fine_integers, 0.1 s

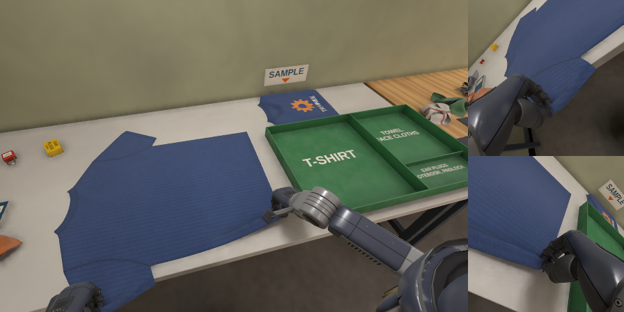R 435 -254 30, 0 0 -100, 100 -1 0, 0, tips 14 51 120, 22 59 126, 3 58 125, -12 51 122, -28 54 109. L 311 254 31, 0 0 -100, -100 1 0, 0, tips 14 -47 121, 20 -58 125, 4 -57 125, -12 -53 122, -27 -55 109. Base. Head -15 45. Camera 110 -22 660, 68 -18 -71, -26 -97 0
43523,-25408,3002,-22328,-22089,52,0,1410,5067,11990,2199,5871,12583,271,5788,12500,-1220,5140,12168,-2774,5408,10915,31098,25359,3113,22101,-22325,-92,0,1358,-4748,12059,2027,-5836,12507,391,-5723,12494,-1224,-5286,12164,-2717,-5470,10940,0,0,0,-2632,7841

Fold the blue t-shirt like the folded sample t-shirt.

41903,-25347,3050,-22309,-22080,88,0,2031,7766,10192,1967,3461,11475,459,4660,12005,-1221,5134,12169,-2761,5479,10916,29444,25445,3087,22093,-22311,-97,0,2046,-7736,10152,1988,-3634,11514,447,-4672,11940,-1225,-5279,12165,-2704,-5468,10941,-6,1,0,-2637,7839
